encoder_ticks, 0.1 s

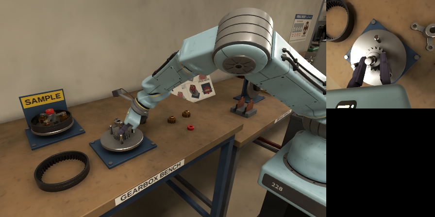R joints 18 56 -57 103 -60 -54 -78, 460 -495 75, 49 -40 -78, -63 -77 0, 31. Torso joints 515. Base. Camera 741 65 431, -58 -70 -42, -77 64 1
2251,2680,1400,3215,1367,1439,1158,31,515,0,0,2048

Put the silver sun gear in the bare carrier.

2250,2682,1399,3214,1367,1440,1157,41,515,0,0,2048
